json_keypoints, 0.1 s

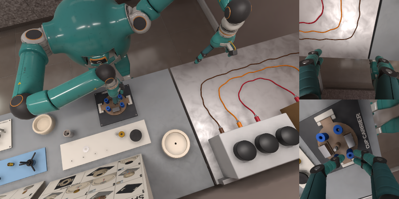R 373 38 61, -4 2 -100, -94 34 5, 20, tips 0 -19 145, 12 18 146, -12 18 146. L 387 483 207, 0 0 -100, 0 -100 0, 126, tips 0 75 145, 12 -74 147, -12 -74 147. Base. Camera 734 107 840, -35 8 -93, 29 96 -3
{"right": {"points": [377.8, 35.1, 180.7, 391.4, 30.6, 59.9, 353.8, 44.4, 61.8], "thumb": [0.0, -19.3, 144.9], "index": [11.5, 17.8, 146.1], "middle": [-11.5, 18.0, 146.5]}, "left": {"points": [387.5, 483.4, 327.0, 387.5, 410.3, 207.0, 387.5, 556.4, 207.0], "thumb": [0.0, 75.1, 145.5], "index": [11.5, -74.1, 146.5], "middle": [-11.5, -74.1, 146.5]}, "base": [0.0, 0.0, 0.000]}

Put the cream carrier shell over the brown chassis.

{"right": {"points": [378.3, 35.0, 194.9, 392.0, 30.5, 74.1, 354.1, 44.4, 76.0], "thumb": [0.0, -18.9, 144.9], "index": [11.5, 17.7, 146.1], "middle": [-11.5, 17.4, 146.4]}, "base": [-0.2, 0.0, 0.000]}
